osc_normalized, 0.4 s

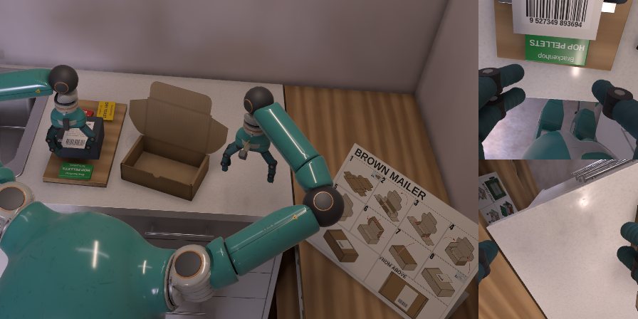R 460 -233 1071, -1 0 -100, -1 100 0, 107, tips 0 -63 146, 12 61 146, -12 61 147. L 370 243 1037, 0 -1 -100, 37 -93 1, 59, tips 0 39 145, 12 -37 146, -12 -37 147. Base. Camera -697 -504 2246, 70 18 -69, 34 -94 9

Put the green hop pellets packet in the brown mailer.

[0.000, 0.000, 0.000, 0.000, 0.000, 0.000, -0.70, 0.000, 0.000, 0.000, 0.000, 0.000, 0.000, 0.000, 0.000, 0.000, 0.011, 0.010, -0.197, 0.000, 0.000, 0.000, -0.62, 0.000, 0.092, 0.001, 0.000, -0.092, -0.004, 0.000, -0.096, 0.000, 0.000, 0.000, 0.000]
